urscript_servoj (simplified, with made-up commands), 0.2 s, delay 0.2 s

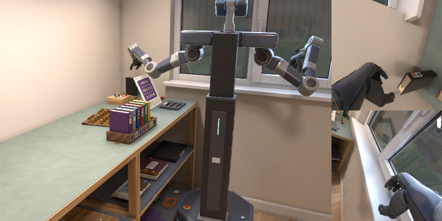R joints 99 63 -42 107 100 -105 -37, 325 -416 289, 14 0 -99, 78 62 11, 50, tips 15 14 124, 21 79 125, 4 79 125, -13 80 122, -27 82 109. L joints 85 69 -39 52 70 -69 -93, 425 756 227, 27 58 -77, -90 43 1, 26, tips 15 -18 124, 15 -75 125, 6 -43 74, -10 -40 66, -22 -39 60. Torso joints 631. Base. Camera -1855 -179 590, 92 27 -28, 29 -96 2
right: servoj([1.7346, 1.1003, -0.7386, 1.8616, 1.7387, -1.8239, -0.6450])
right: rq_move(123)
right: set_thumb([0.015, 0.014, 0.124])
right: set_index([0.021, 0.079, 0.125])
right: set_middle([0.004, 0.079, 0.125])
right: set_ring([-0.013, 0.080, 0.122])
right: set_little([-0.027, 0.082, 0.109])
left: servoj([1.4886, 1.1964, -0.6794, 0.9156, 1.2298, -1.1961, -1.6241])
left: rq_move(186)
left: set_thumb([0.015, -0.018, 0.124])
left: set_index([0.015, -0.075, 0.125])
left: set_middle([0.006, -0.043, 0.074])
left: set_ring([-0.010, -0.040, 0.066])
left: set_little([-0.022, -0.039, 0.060])
set_torso([0.631])
set_base([0.000, 0.000, 0.0000])

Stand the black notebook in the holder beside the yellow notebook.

right: servoj([1.7276, 1.1022, -0.7431, 1.8570, 1.7323, -1.8198, -0.6445])
right: rq_move(122)
right: set_index([0.021, 0.080, 0.125])
left: servoj([1.4831, 1.1973, -0.6797, 0.9098, 1.2300, -1.1927, -1.6254])
left: rq_move(185)
left: set_thumb([0.015, -0.019, 0.124])
left: set_index([0.015, -0.076, 0.125])
left: set_middle([0.007, -0.043, 0.074])
left: set_little([-0.022, -0.039, 0.059])
set_base([-0.001, 0.000, 0.0022])
